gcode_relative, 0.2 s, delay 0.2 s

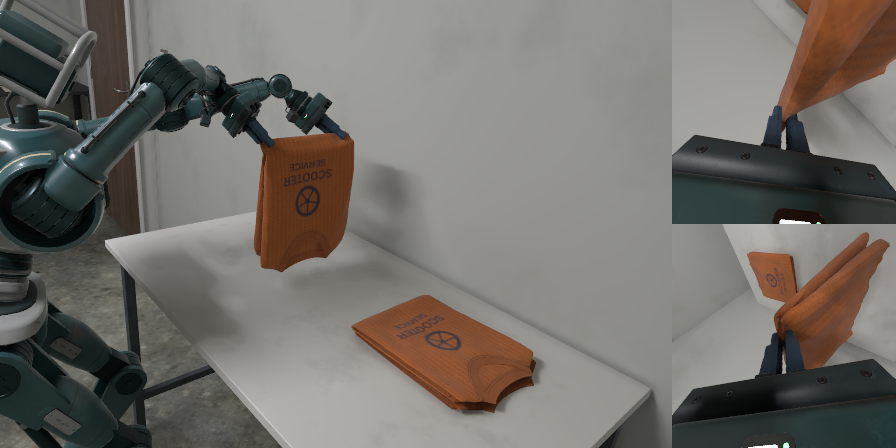R 530 -55 1202, 51 -58 -64, -14 68 -72, 7. L 761 -5 1202, 69 -45 -57, -14 69 -71, 8. Base. Camera 76 -1211 1491, 46 81 -37, 88 -47 8

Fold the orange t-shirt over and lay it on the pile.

T1 G91 G1 X0.0 Y0.0 Z0.0 A0.0 B0.0 C0.0 S5.5
T2 G91 G1 X0.0 Y0.0 Z0.0 A0.0 B0.0 C0.0 S4.2
M100 (base) 6.2 -18.8 0.1
